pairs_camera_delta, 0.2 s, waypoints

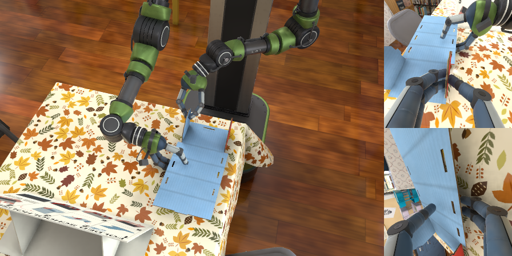R -48 115 1254, 66 59 47, -70 27 66, 45, tips 0 -32 145, 12 31 146, -12 31 147. L -11 -47 1325, -16 99 0, -98 -16 13, 0, tips 0 6 145, 12 -7 146, -12 -7 147. Base. Camera 1113, 3 -60 -80

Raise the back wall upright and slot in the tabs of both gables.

R: position x=+5 y=-13 z=-9 rotation rx=-5.0 ry=-1.2 rz=+0.7 grip=+1 thumb thumb_x=+0 thumb_y=+0 thumb_z=+0 index index_x=+0 index_y=+0 index_z=+0 middle middle_x=+0 middle_y=+0 middle_z=+0 | L: position x=-2 y=+7 z=+0 rotation rx=+5.0 ry=+1.1 rz=-0.7 thumb thumb_x=+0 thumb_y=-23 thumb_z=-13 index index_x=+0 index_y=+18 index_z=-10 middle middle_x=+0 middle_y=+21 middle_z=-12 | base forward=+0 left=+0 turn_left=+0.0
